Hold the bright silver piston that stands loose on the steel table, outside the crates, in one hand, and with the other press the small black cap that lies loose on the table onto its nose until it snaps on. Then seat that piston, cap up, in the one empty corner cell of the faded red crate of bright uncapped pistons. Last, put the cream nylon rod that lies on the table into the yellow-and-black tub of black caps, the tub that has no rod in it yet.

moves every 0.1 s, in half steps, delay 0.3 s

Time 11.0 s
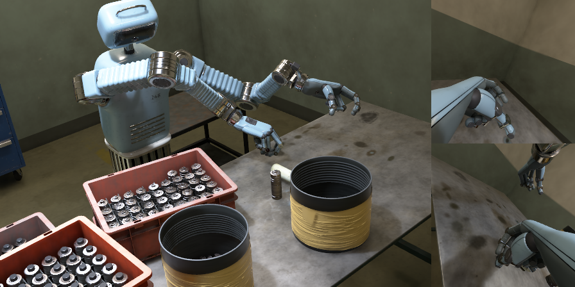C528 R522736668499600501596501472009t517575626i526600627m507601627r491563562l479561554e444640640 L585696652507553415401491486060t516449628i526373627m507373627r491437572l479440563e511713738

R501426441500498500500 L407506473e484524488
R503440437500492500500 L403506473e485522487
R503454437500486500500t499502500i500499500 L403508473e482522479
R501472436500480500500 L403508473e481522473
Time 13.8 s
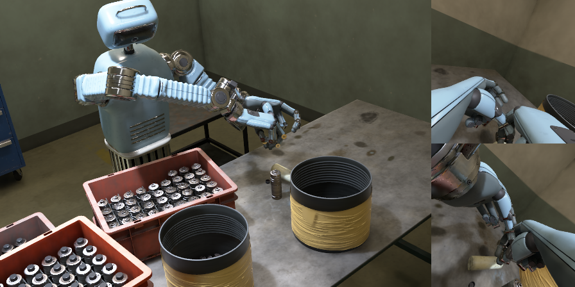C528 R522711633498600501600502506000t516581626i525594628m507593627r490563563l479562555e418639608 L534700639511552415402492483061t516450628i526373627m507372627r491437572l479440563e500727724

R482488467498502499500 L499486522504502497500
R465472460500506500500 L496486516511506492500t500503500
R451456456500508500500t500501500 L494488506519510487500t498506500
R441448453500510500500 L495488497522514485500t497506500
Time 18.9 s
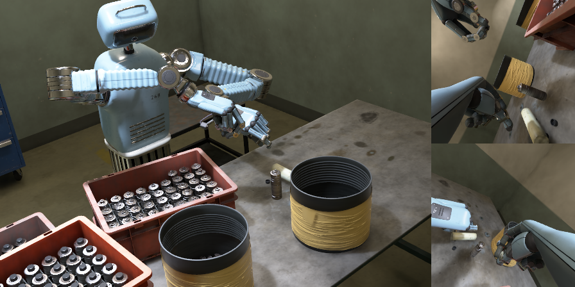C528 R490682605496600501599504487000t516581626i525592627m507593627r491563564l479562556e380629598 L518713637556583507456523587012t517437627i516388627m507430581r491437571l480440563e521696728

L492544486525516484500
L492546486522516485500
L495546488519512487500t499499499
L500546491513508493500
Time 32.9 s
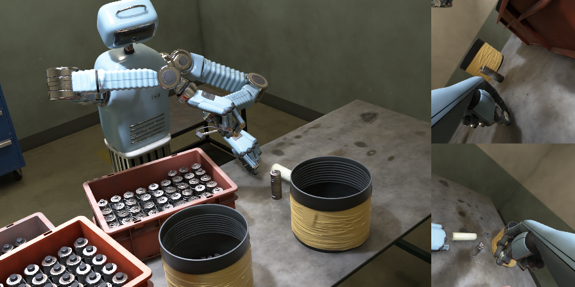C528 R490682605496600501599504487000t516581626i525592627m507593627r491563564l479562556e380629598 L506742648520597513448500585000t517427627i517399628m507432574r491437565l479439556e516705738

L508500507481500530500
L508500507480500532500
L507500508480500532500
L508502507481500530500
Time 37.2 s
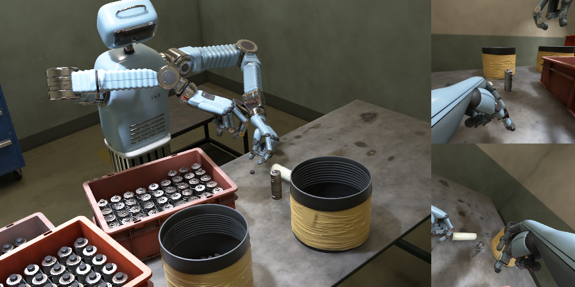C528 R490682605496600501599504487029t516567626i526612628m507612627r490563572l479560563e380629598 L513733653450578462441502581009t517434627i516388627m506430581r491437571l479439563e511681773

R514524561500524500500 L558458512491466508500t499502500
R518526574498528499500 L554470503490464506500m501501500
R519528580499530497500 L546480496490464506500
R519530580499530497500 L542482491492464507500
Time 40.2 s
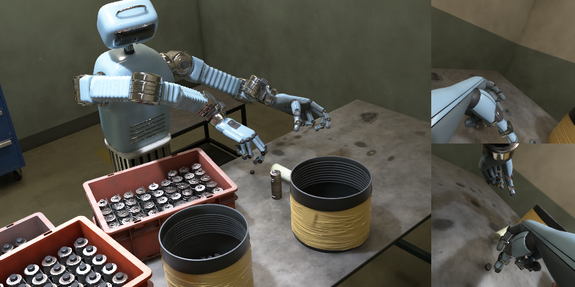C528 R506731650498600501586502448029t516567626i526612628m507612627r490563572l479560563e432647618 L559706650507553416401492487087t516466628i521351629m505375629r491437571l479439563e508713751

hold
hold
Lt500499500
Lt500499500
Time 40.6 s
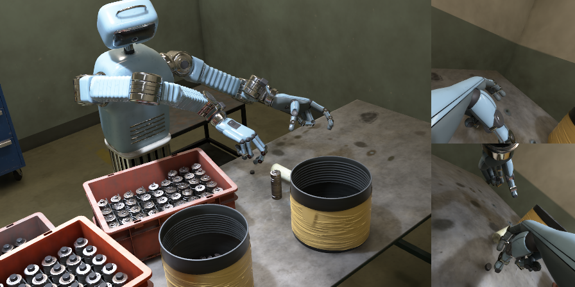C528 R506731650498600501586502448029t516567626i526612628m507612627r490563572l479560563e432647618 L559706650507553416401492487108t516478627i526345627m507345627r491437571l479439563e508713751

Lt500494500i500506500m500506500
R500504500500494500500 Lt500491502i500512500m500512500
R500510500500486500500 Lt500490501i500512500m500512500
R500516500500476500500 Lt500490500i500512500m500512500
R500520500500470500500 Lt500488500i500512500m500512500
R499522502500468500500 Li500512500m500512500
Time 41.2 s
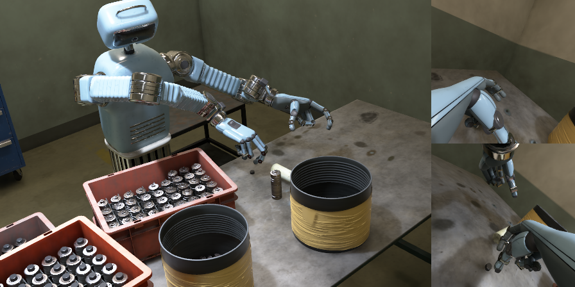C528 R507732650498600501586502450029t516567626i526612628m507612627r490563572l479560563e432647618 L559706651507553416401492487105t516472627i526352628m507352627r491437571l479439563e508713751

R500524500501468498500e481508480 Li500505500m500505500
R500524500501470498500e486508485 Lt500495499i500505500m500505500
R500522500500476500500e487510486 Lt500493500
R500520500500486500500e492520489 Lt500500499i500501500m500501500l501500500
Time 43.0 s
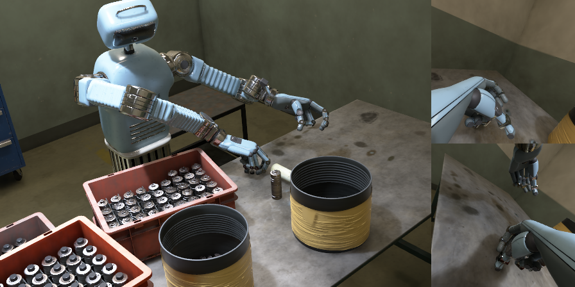C528 R507744650499600500599501487020t516571627i526608627m507608627r490563572l479560563e426654611 L559706650507553416401492487060t516449628i526372627m507373627r491437572l480439563e508713751

Rt500502500i500495500m500499500
Rt500502500i500495500m500501500
Ri499500500m500499499
Rt500504499i499500500m500497499r500500497l501500497
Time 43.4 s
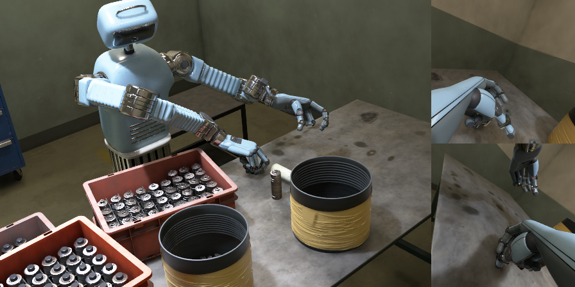C528 R507744650498600500599502487011t517575627i526602627m507602628r490563572l479560563e426654611 L559706650507553416401492487060t516449628i526372627m506373627r491437572l480439563e508713751

Rr500500496l501500496
Rr500500496
Rr500500496l501500496
hold
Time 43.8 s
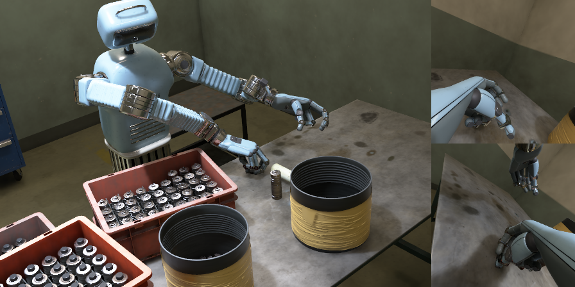C528 R507744650498600500599502487010t516575627i525600627m507602627r490563571l479560563e426654611 L559706650507553416401492487060t516449628i526372627m506373627r491437572l480439563e508713751

Rr500500496l501500497
Rl501501497
hold
Rr499502498
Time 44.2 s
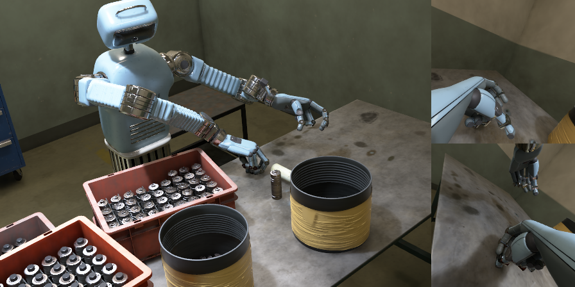C528 R507744650498600500599502487009t516576627i525600627m507602627r491562566l479560558e426654611 L559706650507553416401492487060t516449628i526372627m506373627r491437572l480439563e508713751

hold
R500498500
R500494500
R500486500
R498478499
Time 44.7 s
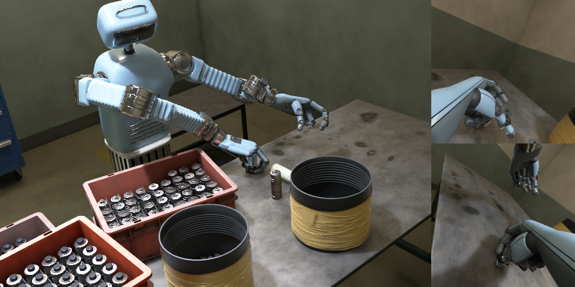C528 R507744650498600500599502487009t516576627i525600627m507602627r491563562l479562555e426654611 L559706650507553416401492487060t516449628i526372627m506373627r491437572l480439563e508713751

R497468498
R497456496500498500500
R499448493500496500500
R502442488500494500500
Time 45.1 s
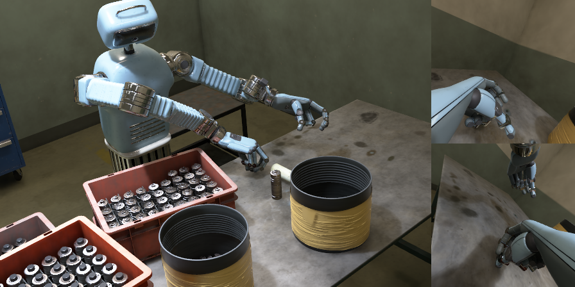C528 R507740650498600500599502487009t516576627i525601628m507602627r491563562l479562555e426652611 L559706650507553416401492487060t516449628i526372627m506373627r491437572l480439563e508713751

R509436480500492500500
R513434473500490500500
R516436468502488501500e478434515
R518440464502488501500e481434521 L498500499
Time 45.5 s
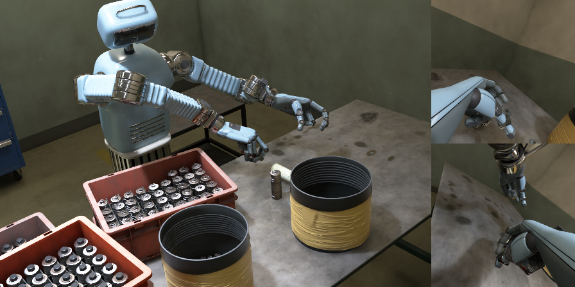C528 R507728648498600500600502490009t516576627i525601628m507602627r491563562l479562555e422642610 L559706650507553416401492487060t516449628i526372627m506373627r491437572l480439563e508713751

R518446460500486500500e486442524 L494500499
R519456458501484498500e496446535 L484502496
R521470454501482498500 L466506490
R524482449498482499500 L450510483
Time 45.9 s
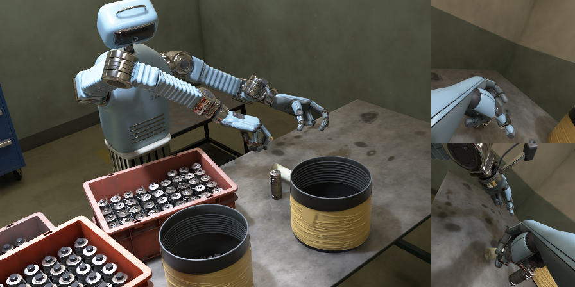C528 R511715640498600500600502500009t516576627i525601628m507602627r491563562l479562555e417628613 L559707650507553416401492487060t516449628i526372627m506373627r491437572l480439563e508713751

R526490446499480497500 L434510479
R524496445501480498500 L424512476e487524470
R524500445501480498500e529530502 L422516472e486524464
R525502448498480499500e521546482 L424518471e484528459
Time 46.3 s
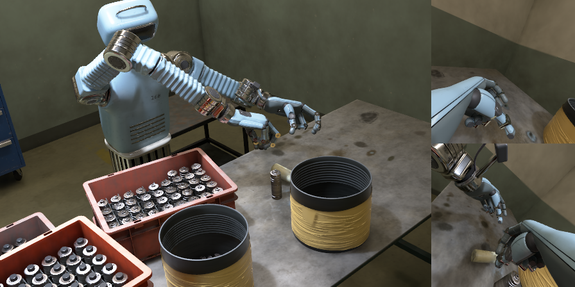C528 R516709630499600500599501514009t516576627i525601628m507602627r491563562l479562555e420618623 L550708648507553416401492487060t516449628i526372627m506373627r491437572l480439563e507716749

R520504449498482499500e516552475 L431520468e483528456
R517502454500484500500e516552479 L441522467e483526456
R515500465501488498500e516544488 L453524465e483522461
R511502476499492497500e513534493 L465526464e483518465
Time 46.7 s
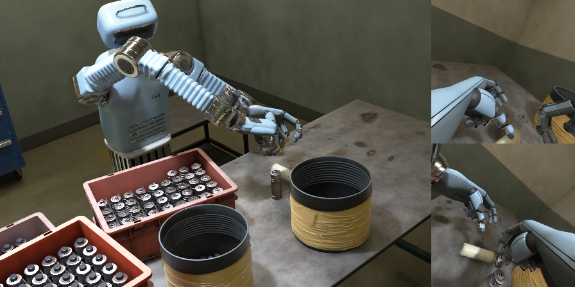C528 R522709617500600500596501529009t516576627i525601628m507602627r491563562l479562555e427624625 L534712642507553416401492487060t516449628i526372627m506373627r491437572l480439563e504722741

R505500487498496499500e507520495 L476520470e487512474
R501498494500498500500e503508499 L484514480
Re503504499
L498502499
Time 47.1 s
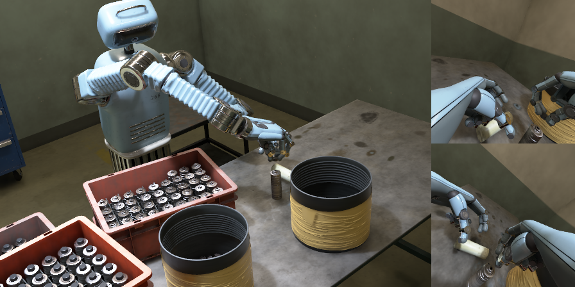C528 R525709610500600500593500538009t516576627i525601628m507602627r491563562l479562555e430633622 L524717634507553416401492487060t516449628i526372627m506373627r491437572l480439563e500727731

hold
hold
hold
hold
L501508489
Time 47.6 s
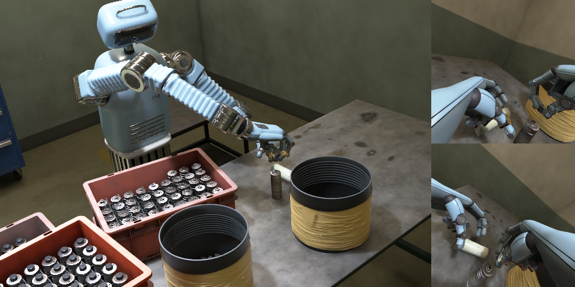C528 R525709610500600500592500538009t516576627i525601628m507602627r491563562l479562555e431634622 L523718632507553416401492487060t516449628i526372627m506373627r491437572l480439563e499728729

L503518474
L503526458
L503534449
L505536450e493504468
L505532455e493500471
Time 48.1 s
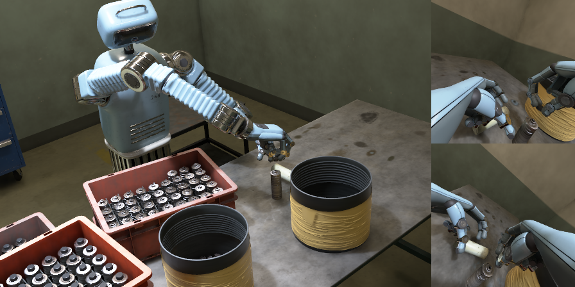C528 R525709610500600500592500538009t516576627i525601628m507602627r491563562l479562555e431634622 L523720629507553416401492487060t516449628i526372627m506373627r491437572l480439563e498728727

L503526463e493502475
L500522472e495502481
L501520478
L502516480
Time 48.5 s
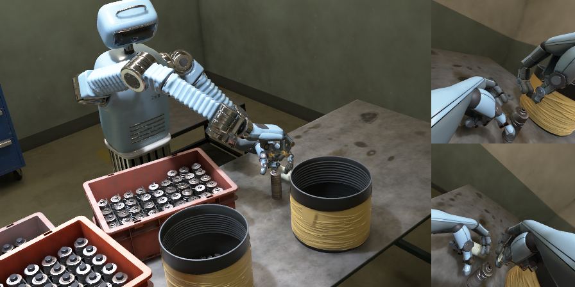C528 R525709610500600500593500538009t516576627i525601628m507602627r491563562l479562555e430634622 L525728618507553416401492487060t516449628i526372627m506373627r491437572l480439563e496729720

L500512484
L500510488
hold
hold
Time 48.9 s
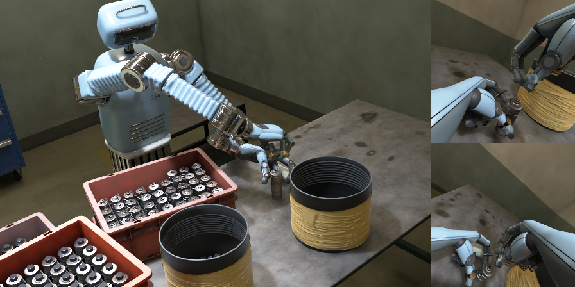C528 R525709610500600500593500538009t516576627i525601628m507602627r491563562l479562555e430634622 L525733613507553416401492487060t516449628i526372627m506373627r491437572l480439563e495730716

hold
hold
Lt500495500i500505500m500505500
hold
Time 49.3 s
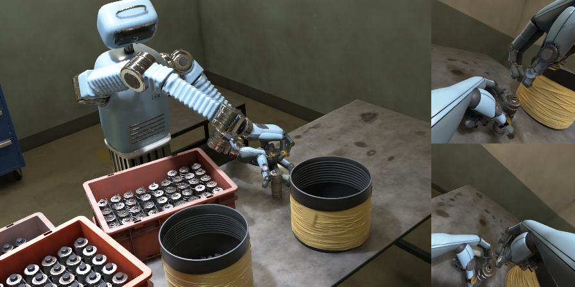C528 R525709610500600500593500538009t516576627i525601628m507602627r491563562l479562555e431634622 L525734611507553416401492487060t516449628i526372627m506373627r491437572l480439563e494730715

Lt500495500i500505500m500505500
Lt500496500i500505500m500505500
Lt500496499i500505500m500505500
Lt500496499i500505500m500505500
Lt500499500i500505500m500505500
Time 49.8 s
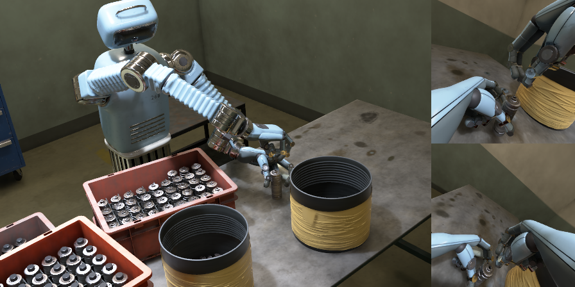C528 R525709610500600500593500538009t516576627i525601628m507602627r491563562l479562555e431634622 L525734611507553416401492487050t516444628i526378627m506378627r491437572l480439563e494730715

Lt500502500i500505500m500505500
R500500500 Li500505500m500505500
Li500505500m500505500
Li500505500m501505500
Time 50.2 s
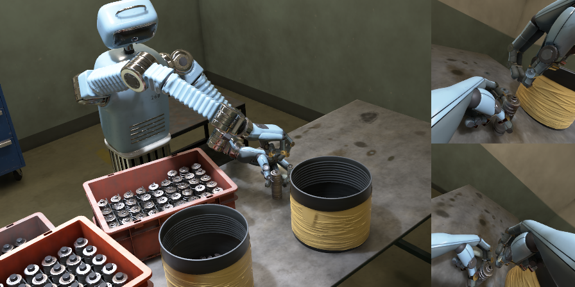C528 R525709610500600500593500538009t516576627i525601628m507602627r491563562l479562555e431634622 L525734611507553416401492487040t516441627i526384627m506385627r491437572l480439563e494730715

Li500505500m501501500
Li500505500m500499500
Li500501500m500501500
Lt500497500m500502500r500500499
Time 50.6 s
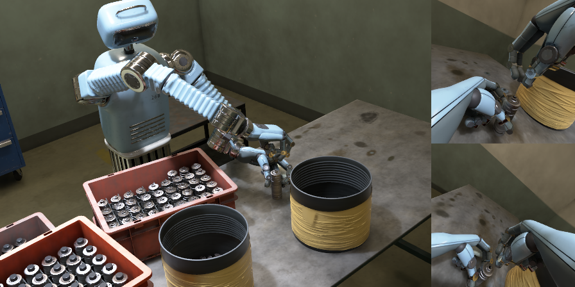C528 R525709610500600500593500538009t516576627i525601628m507602627r491563562l479562555e431635622 L525734611507553416401492487035t516442627i526390627m507390627r491437572l480439563e494730715

Lt500495500i499502499m500504499r500500496l501500497
Lt500494500i499503499l501500496
Lr500500496
Lt500495500i500503500m500504500r500500496l501500497
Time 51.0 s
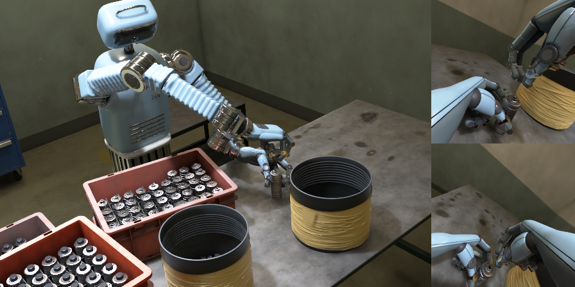C528 R525709610500600500592500538009t516576627i525601628m507602627r491563562l479562555e431635622 L525734611507553416401492487034t516442627i526392628m507390627r491437571l480439562e494730715

Ll501500497
Li500504499r499500496l500500497
Lr499500496l500500497
R498506499
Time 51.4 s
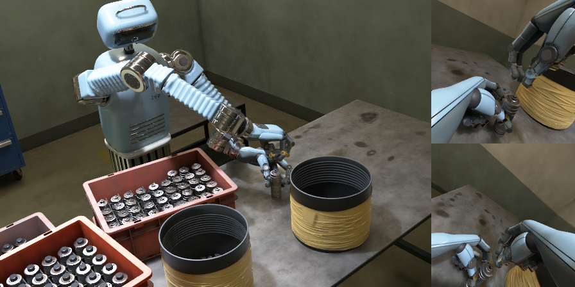C528 R525709610500600500593500538009t516576627i525601628m507602627r491563562l479562555e431635622 L525734611507553416401492487030t516439628i525392627m507391627r491437566l480439558e494730715

R498516499 Lm499503499r500500496l500499497
R498526499
R497530501 Lr500499497l500499497
R497526501
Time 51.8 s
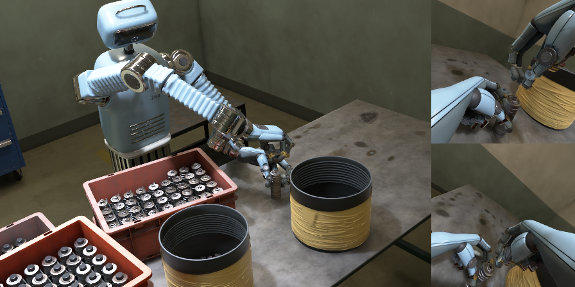C528 R525710610500600500593500538009t516576627i525601628m507602627r491563562l479562555e431635622 L525734611507553416401492487030t516439628i526393627m507392628r491438562l479439554e494730715

R497518501 L500500500
R498510499 Lt501496499r499498499
hold
hold
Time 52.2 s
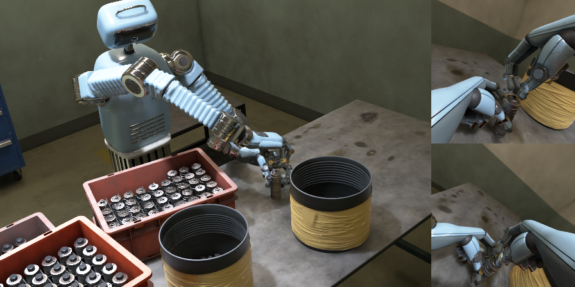C528 R524716610500600500592500538009t516576627i525601628m507602627r491563562l479562555e431638620 L525734611507553416401492487030t516439628i526393627m506392627r491437559l478437551e494730715

hold
R501500503
R501502503
R501502503
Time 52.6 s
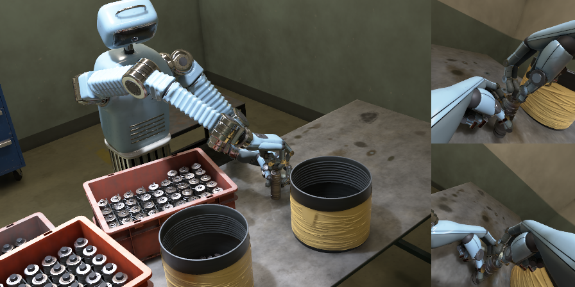C528 R524717610500600500592500538009t516576627i525601628m507602627r491563562l479562555e431639620 L525734611507553416401492487030t516439627i526393627m506392627r490436558l478437551e494730715

R500504500
R500504500
hold
R497502501
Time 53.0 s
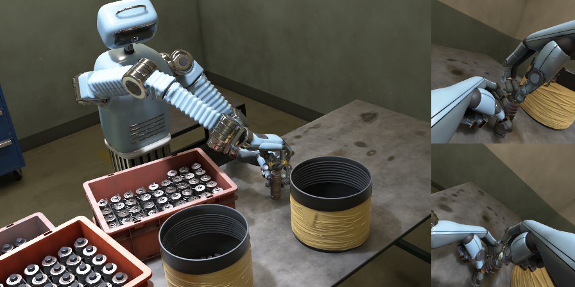C528 R524718610500600500592500538009t516576627i525601628m507602627r491563562l479562555e431639620 L525734611507553416401492487030t516439627i526393627m506392627r490436558l478437551e494730715

hold
R497502498
hold
hold
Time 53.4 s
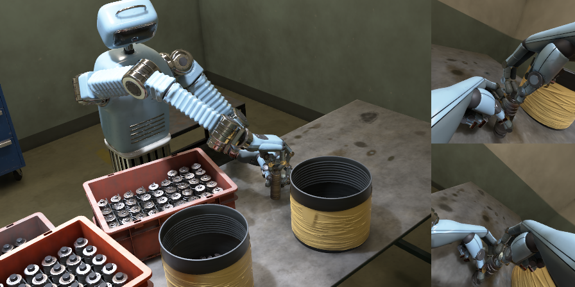C528 R524718610500600500593500538009t516576627i525601628m507602627r491563562l479562555e431639620 L525734611507553416401492487030t516439627i526393627m506392627r490436558l478437551e494730715

R497504501
hold
R500504500
hold
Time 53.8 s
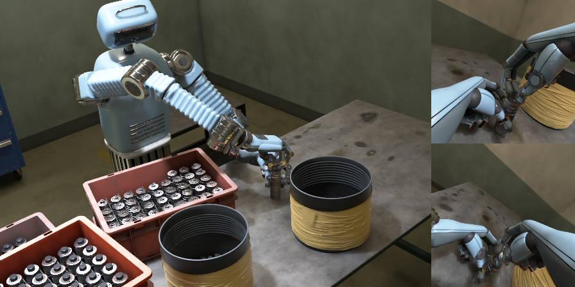C528 R524718610500600500593500538009t516576627i525601628m507602627r491563562l479562555e431639620 L525734611507553416401492487030t516439627i526393627m506392627r490436558l478437551e494730715

hold
hold
R499502502
R499500502
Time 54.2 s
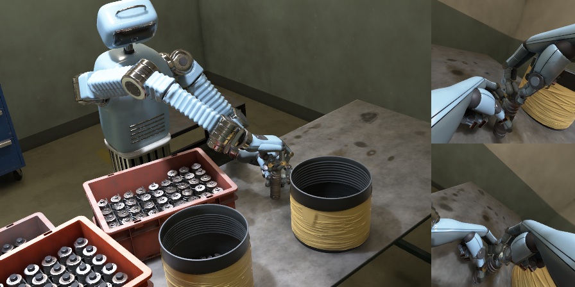C528 R524718610500600500593500538009t516576627i525601628m507602627r491563562l479562555e431639620 L525734611507553416401492487030t516439627i526393627m506392627r490436558l478437551e494730715

R502498501
R503498499
hold
R503500499
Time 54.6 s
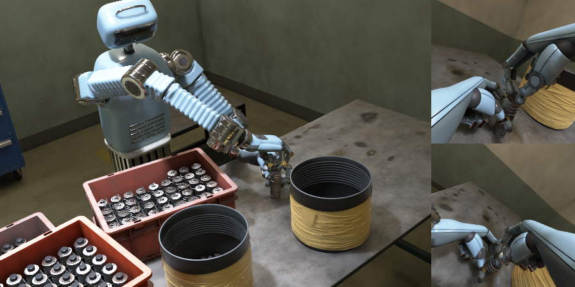C528 R524718610500600500593500538009t516576627i525601628m507602627r491563562l479562555e431639620 L525734611507553416401492487030t516439627i526393627m506392627r490436558l478437551e494730716

hold
R500502500
R498502499
R497502498
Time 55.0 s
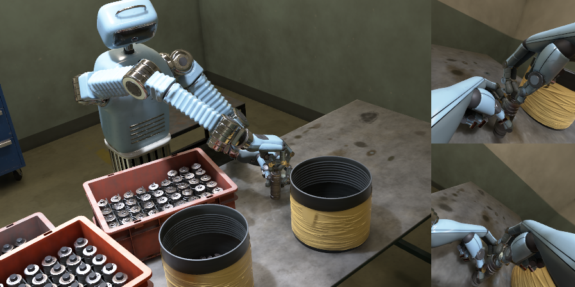C528 R524718610500600500592500538009t516576627i525601628m507602627r491563562l479562555e431640620 L525734611507553416401492487030t516439627i526393627m506392627r490436558l478437551e494730715

hold
R498502499
R498504499
hold
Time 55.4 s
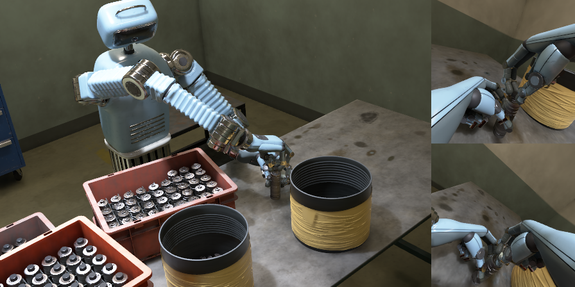C528 R524718610500600500593500538009t516576627i525601628m507602627r491563562l479562555e431640620 L525734611507553416401492487030t516439627i526393627m506392627r490436558l478437551e494730715

R500506500
hold
hold
hold
R499502502
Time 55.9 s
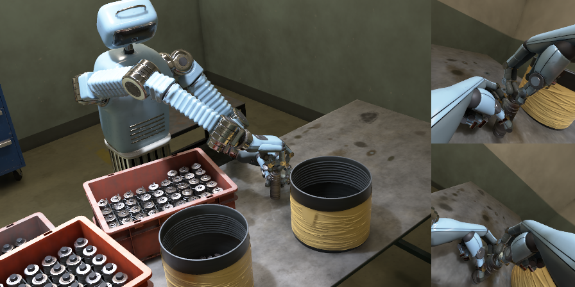C528 R524718609500600500593500538009t516576627i526601628m507602627r491563562l479562555e431640620 L525734611507553416401492487030t516439627i526393627m506392627r490436558l478437551e494730715

R500500500
R500498500
R500498500
R503500499
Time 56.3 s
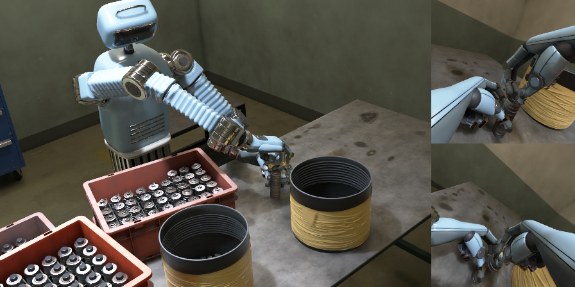C528 R524719610500600500593500538009t516576627i525601628m507602627r491563562l479562555e431640620 L525734611507553416401492487030t516439627i526393627m506392627r490436558l478437551e494730715

hold
hold
R497502501
hold
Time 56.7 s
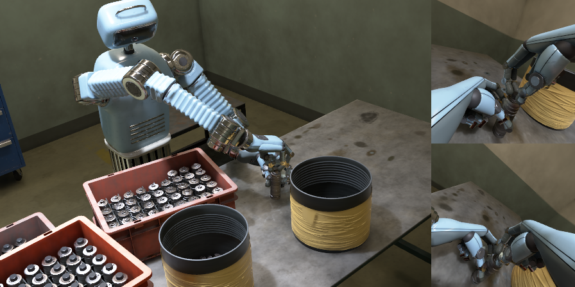C528 R524718609500600500592500538009t516576627i526601628m507602627r491563562l479562555e431640620 L525734611507553416401492487030t516439627i526393627m506392627r490436558l478437551e494730715

R498502499
hold
R498502499
hold
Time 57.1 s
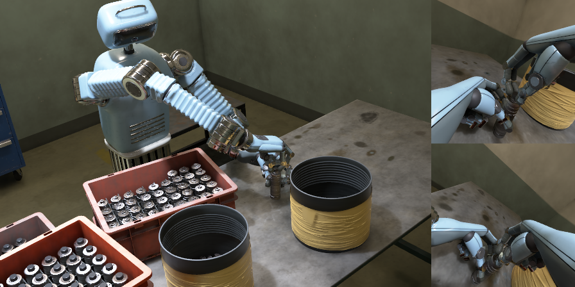C528 R524719609500600500593500538009t516576627i525601628m507602627r491563562l479562555e431640620 L525734611507553416401492487030t516439627i526393627m506392627r490436558l478437551e494730715

R500504500
hold
R500506500 Lt499496500m501502499
hold
hold
